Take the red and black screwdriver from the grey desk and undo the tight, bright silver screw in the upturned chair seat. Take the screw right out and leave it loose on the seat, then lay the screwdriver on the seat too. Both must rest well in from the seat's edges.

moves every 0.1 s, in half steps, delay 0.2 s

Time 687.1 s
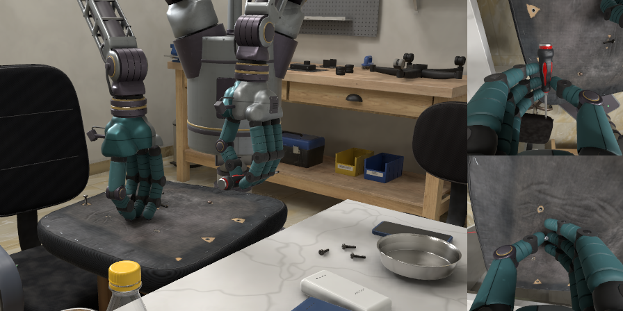C514 R439615576501600500541500591002t500485731i537510734m500516735r463511734e397456653 L509595585496600495424500565017t500525731i537475734m500480734r463486735e549425655

hold
R501496501
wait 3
Rt500502499
Rt500501500m500499500
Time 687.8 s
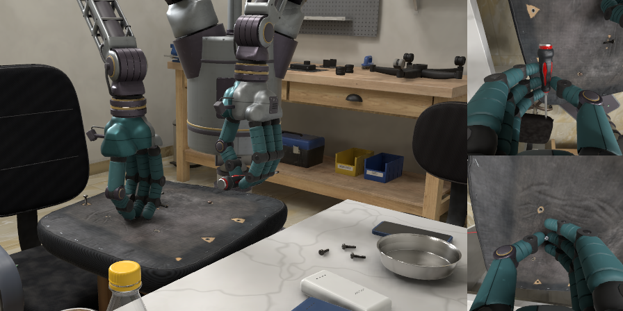C514 R438615576500600500541500591002t500485731i537510734m500516735r463511734e397456653 L508595585496600495424500565017t500525731i537475734m500480734r463486735e549425655

Rt500499500m500501500
Ri500501500r500501500
Rt500498500i500503500m500502500r500503500
Rt500497500i500504500m500503500r500504500
Rt500495500i500506500m500505500r500506500
Rt500487501i500512501m500512500r500511501
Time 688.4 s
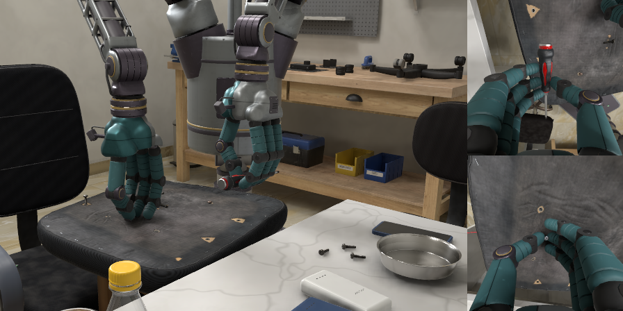C514 R438615576500600500541500591005t500484731i537512734m500517735r463512734e398456653 L508595585496600495424500565017t500525731i537475734m500480734r463486735e549425655

Rt500480501i500517501m500517500r500516501
Rt500478500i500515501m500516500r500514501
Rt500481500m500506500r500509500
Rt500487499m500499500
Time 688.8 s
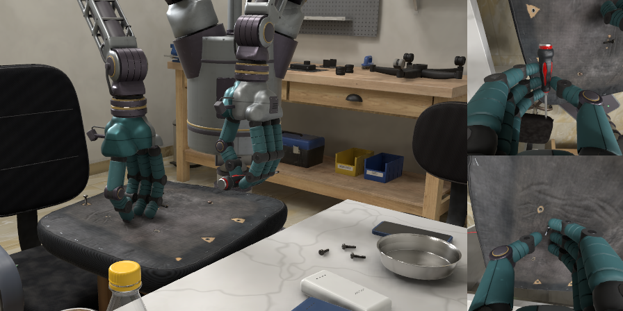C514 R439615576500600500541500591032t500471732i537526734m500531735r463526734e398456653 L508595585496600495424500565017t500525731i537475734m500480734r463486735e549425655

Rt500495500m500501500
R501498504t500505500i500500499m500500499r500499500
R500498506t500509500i500499500m500500499
R498486504i500499500m500499500
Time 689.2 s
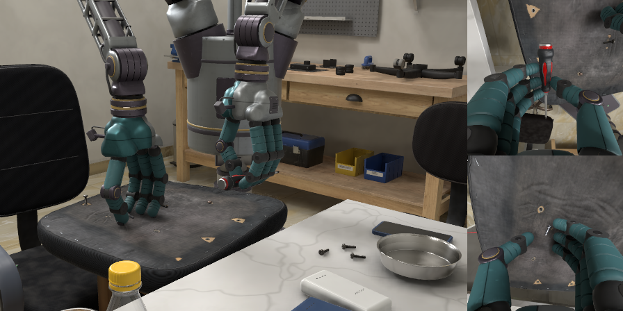C514 R438615576500600500541500591050t500456731i537531734m500534734r463531734e398456653 L508595585496600495424500565017t500525731i537475734m500480734r463486735e549425655

R500468503
R499442501
R496424504t500499500i500502500r500502500
R480412507t500499500r500501500 L490498498500500500500e498520491
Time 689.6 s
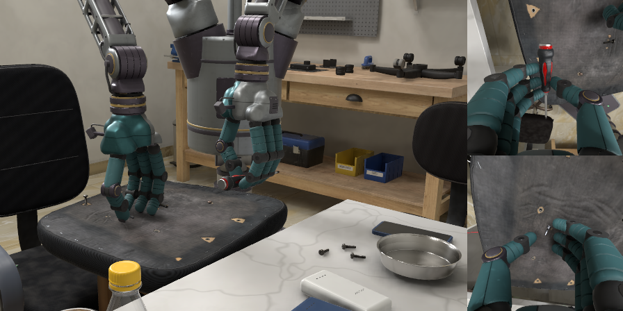C514 R438609576500600500541500591041t500465731i537530734m500534734r463530734e396451654 L508595585496600495424500565017t500525731i537475734m500480734r463486735e549425655

R461410513t500502500i500500499m500499500r500499500 L475502493e498534486
R441418518t500503500i500499500 L454506487500500497500e494548481
R428428521503502500500m500499500 L443510484e491558478
R424430523m500499500 L435512478500500500500e483566478
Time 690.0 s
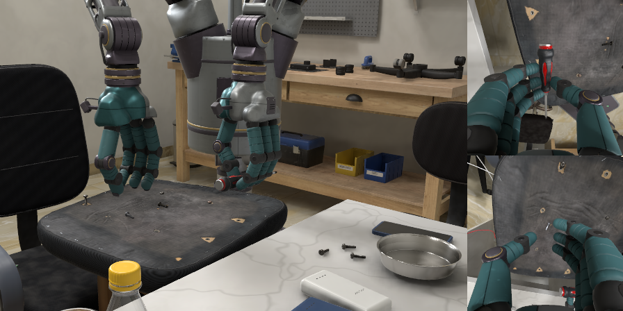C514 R430591579500600499541501591040t500465731i537530734m500533734r463530734e390438662 L503596583497600496424500565017t500525731i537475734m500480734r463486735e548430654

R424430523t500499500i500502500r500502500 L433514479500500500500e468562483
R423432525t500499500 L433512479e455556486
R422432524t500499500 L430512479499500501500e448554490
R429436523t500499500 L433512479e444556491
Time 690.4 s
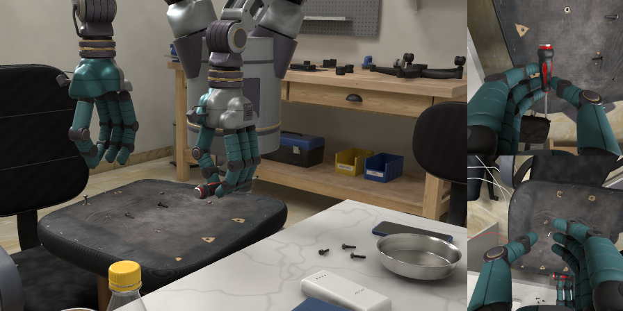C514 R416579583500600499542501591038t500466731i537531734m500532734r463530734e382427672 L491599579499600498424500565017t500525731i537475734m500480734r463486735e542442650

R437442519 L435514481497500500500
R450452516 L442518482
R462464512503500500500 L451524484
R483480508 L468530488497500503500e479564495
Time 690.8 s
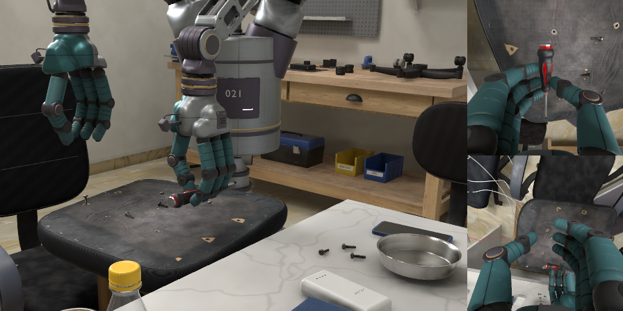C514 R401566587500600499542501591039t500465731i537532734m500532734r463532734e376420682 L476603574499600499424500565017t500525731i537475734m500480734r463486735e530453649

L485530495e495556494
R501496501 L499526499e500540494
L503518503
L501506501496500501500
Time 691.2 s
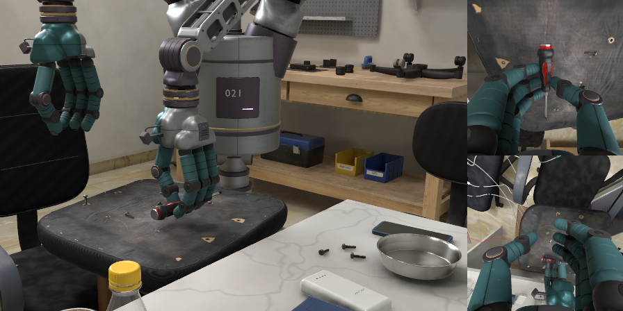C514 R397563588501600500541500591039t500465731i537532734m500532734r463532734e376419683 L470610571500600500424500565017t500525731i537475734m500480734r463486735e527464649

R503494503
hold
R500496503 L503496503
hold
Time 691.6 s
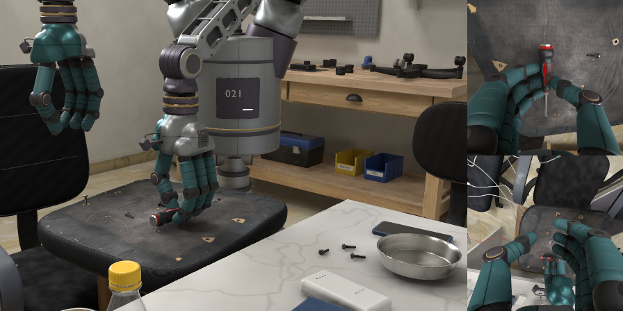C514 R397563588500600500541500591039t500465731i537532734m500532734r463532734e376419683 L469612571499600498424501565017t500525731i537475734m500480734r463486735e527464649

hold
hold
L501498501t500486495i500506498m500509496
L501502501
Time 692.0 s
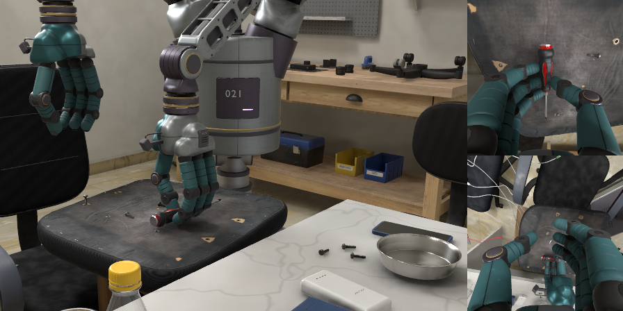C514 R397563588500600500541500591039t500465731i537532734m500532734r463532734e376419683 L470612571499600498424501565017t500525731i537475734m500480734r463486735e527464649

L503504503
L503502503
L503500503
L501500504
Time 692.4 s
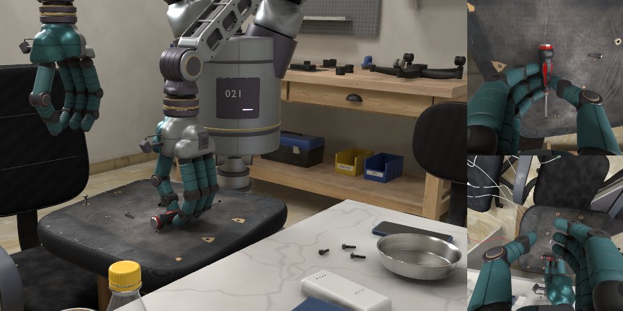C514 R397563588500600500541500591039t500465731i537532734m500532734r463532734e376419683 L470614571499600498424501565017t500525731i537475734m500480734r463486735e527465649

R504496502 L500500503
R503496503 L503494503
hold
L501496501
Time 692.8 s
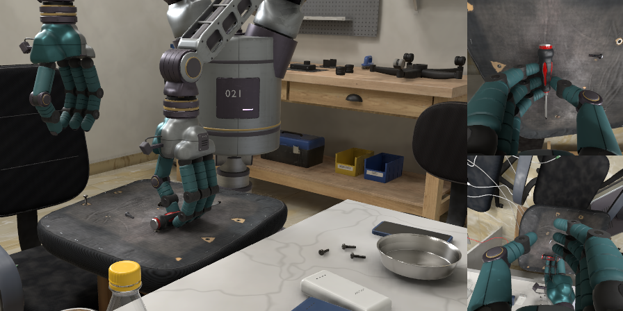C514 R397563588500600500541500591039t500465731i537532734m500532734r463532734e376419683 L470614571500600498424501565017t500525731i537475734m500480734r463486734e527466649

hold
hold
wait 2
L501496501501500499500
L501498501503500497500
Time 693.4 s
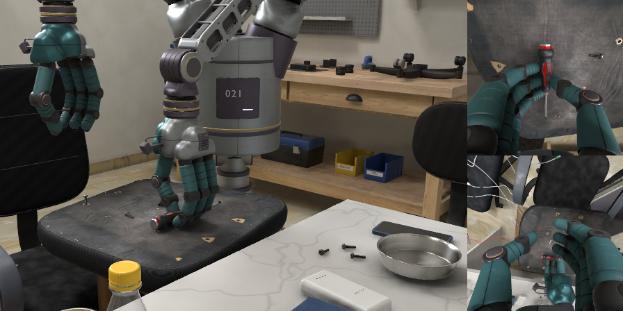C514 R397563588500600500541500591039t500465731i537532734m500532734r463532734e376419683 L470614571499600498424501565017t500525731i537475734m500480734r463486734e527466649

hold
R501496501 L500498503
hold
hold
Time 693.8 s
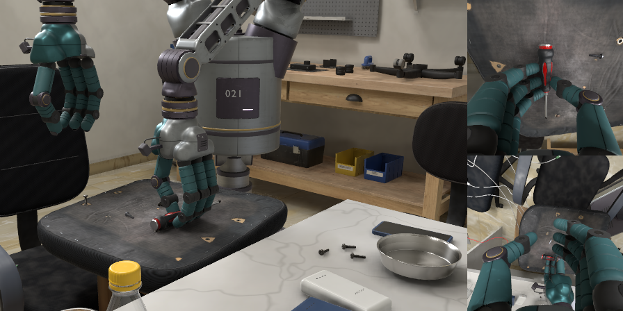C514 R397563588500600500541500591039t500465731i537532734m500532734r463532734e376419683 L470614571501600500424501565017t500525731i537475734m500480734r463486734e525468649

Lt500491497i500504499m500507497r500504498
L501498501t500494498i500502500m500506498r500503499
Lt500496499i500501500m500504499r500502499
Lt500497499m500503499r500502499
Lt500499500i500501500m500501500r500501500
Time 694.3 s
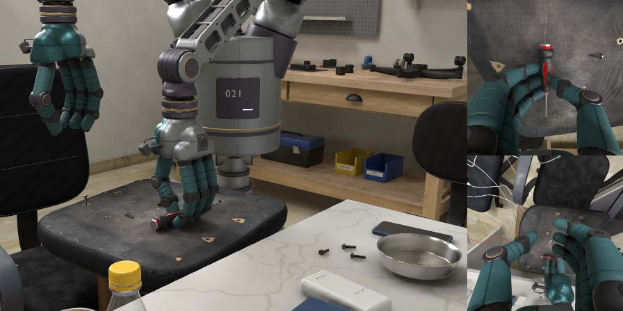C514 R397563588500600500541500591039t500465731i537532734m500532734r463532734e376419683 L470614571501600500424501565018t500525731i537474735m500480734r463485735e525468649

Lt500501500m500499500r500500499
Li500501500
Lm500501500
hold
hold
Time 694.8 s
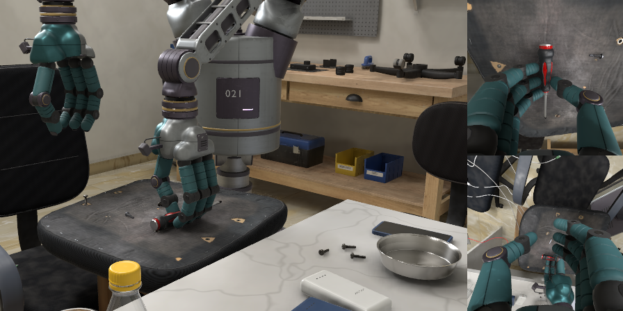C514 R397563588500600500541500591039t500465731i537532734m500532734r463532734e376419683 L470614571501600499424501565020t500526731i537474735m500478735r463484734e526468649

Li500500499m500501500
Li500500501m500499500r500500501
L500496503t500501500i500499500r500499500
Lt500502500i500498500m500498500r500498500
Lt500503500i500497500m500497500r500497500
L501494501t500504500i500497500m500496500r500497500
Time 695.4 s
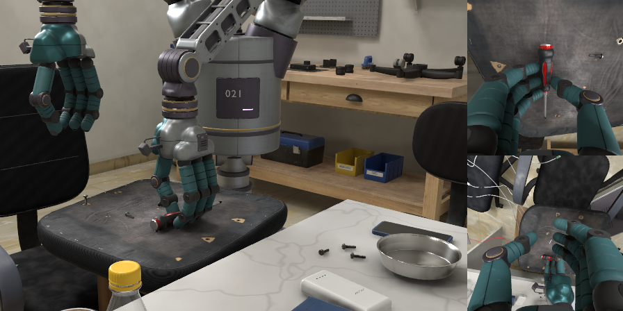C514 R397563588500600500541500591039t500465731i537532734m500532734r463532734e376419683 L470614571501600499424501565021t500527731i537473735m500477735r463483735e525467649

Lt500511501i500492500m500491500r500487500
Lt500512501i500490500m500488500r500483500
L503492503t500508500r500485500
L503490503i500497500
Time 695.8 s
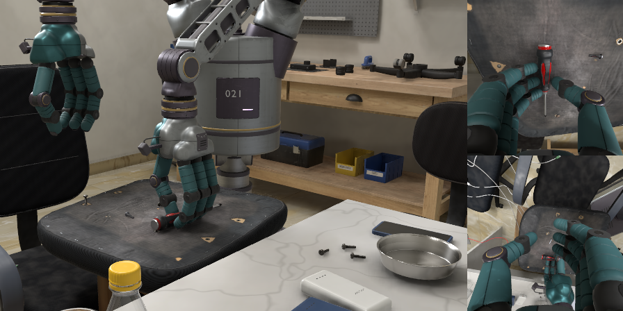C514 R397563588500600500541500591039t500465731i537532734m500532734r463532734e376419683 L469614571501600499424501565034t500534732i537467735m500471735r463475735e525467649

L501482501
L501472501i500501499
L501458501r500499500
L503446506
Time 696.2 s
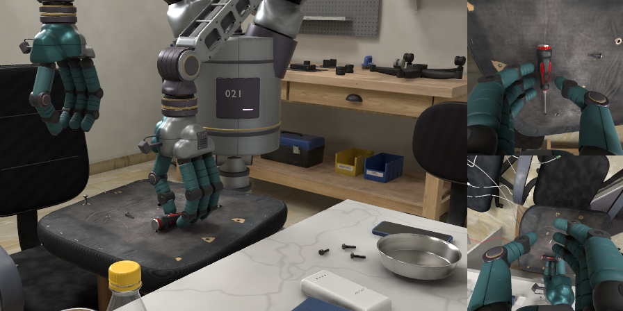C514 R397563588500600500541500591039t500465731i537532734m500532734r463532734e376419683 L470612571501600499424501565048t500539732i537462735m500463735r463464735e526465649

L511434509
L520426514
L534424523503500500500e531440505
L548426532e539432508
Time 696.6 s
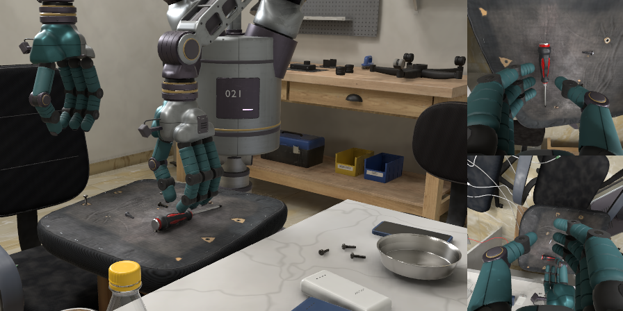C514 R397563588500600500541500591039t500465731i537532734m500532734r463532734e376419683 L471598573501600498424502565048t500539732i537463734m500463735r463463735e531453649

L557430537e548432511
L560432540e553436514
L561436542e552442516
L561436542e549446518
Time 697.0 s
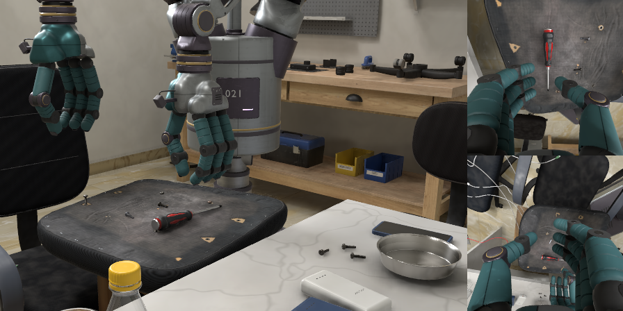C514 R397563588500600500541500591039t500465731i537532734m500532734r463532734e376419683 L482584580500600497424502565048t500539732i537463734m500463735r463463735e542433653

L561436542e547450520
L560438540e547454523
L553444536e540462521
L546452531
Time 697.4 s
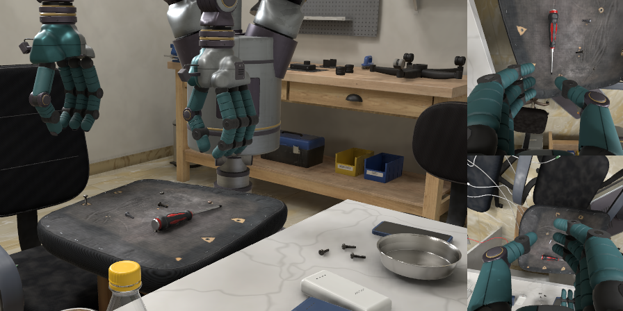C514 R397563588500600500541499591039t500465731i537532734m500532734r463532734e376419683 L493572588500600497424502565048t500539732i537463734m500463735r463463735e554417659

L537462523
L526472517
L515486511
hold
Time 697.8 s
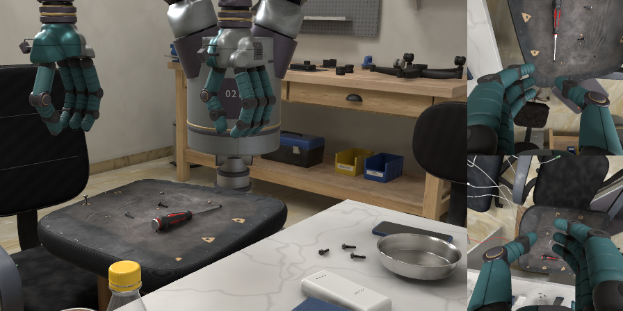C514 R397563588500600500541500591039t500465731i537532734m500532734r463532734e376419683 L502563593500600498424501565048t500539732i537463734m500463735r463463735e561409664

hold
hold
hold
hold
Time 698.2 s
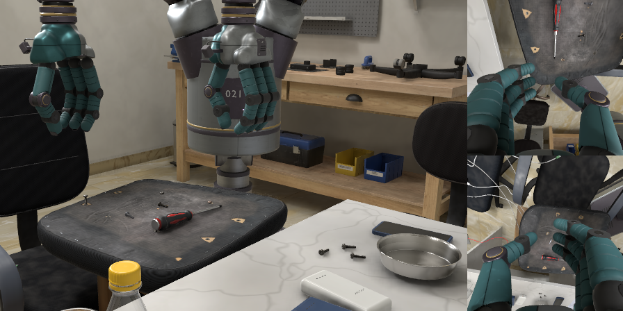C514 R397563588500600500541500591039t500465731i537532734m500532734r463532734e376419683 L503562594501600500424501565048t500539732i537463734m500463735r463463735e561410664

L503496503
hold
hold
hold
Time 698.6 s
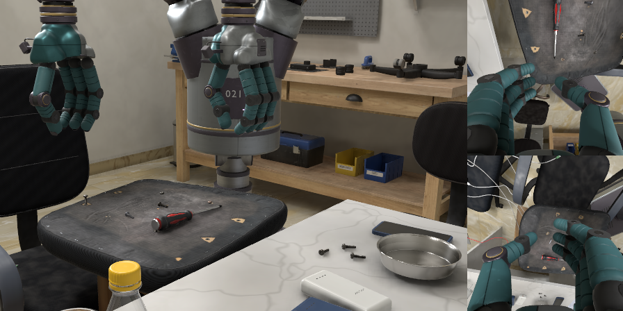C514 R397563588500600500541500591039t500465731i537532734m500532734r463532734e376419683 L503562594501600500424501565048t500539732i537463734m500463735r463463735e561410664

hold
hold
hold
hold
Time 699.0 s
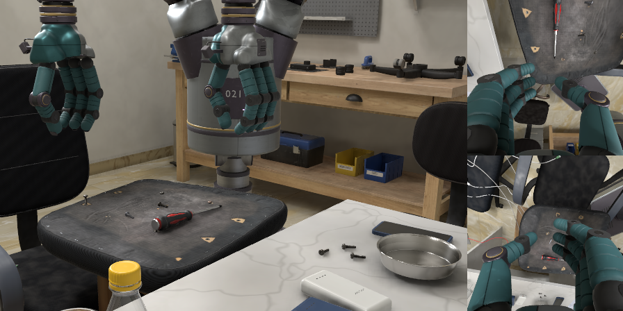C514 R397563588500600500541500591039t500465731i537532734m500532734r463532734e376419683 L503562594501600500424501565048t500539732i537463734m500463735r463463735e561410664

done
